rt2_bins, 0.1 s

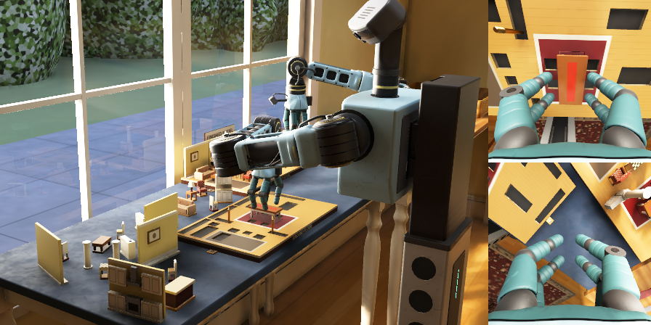R 482 -359 201, 0 0 -100, 73 -69 0, 16, tips 19 -17 131, 19 16 131, -19 16 131, -19 -17 131. L 413 -57 58, 0 0 -100, 2 -100 0, 49, tips 19 33 131, 19 -32 131, -19 -32 131, -19 32 131. Base. Camera -484 1483 671, 51 -81 -27, -84 -54 1

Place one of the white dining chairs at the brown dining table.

0 128 128 128 128 128 128 216 128 128 128 128 128 128 128 128 128 128 128 128 128 149 131 128 128 155 142 128 128 128 128 128 128 128 128 128 128 128 128 128 128 128
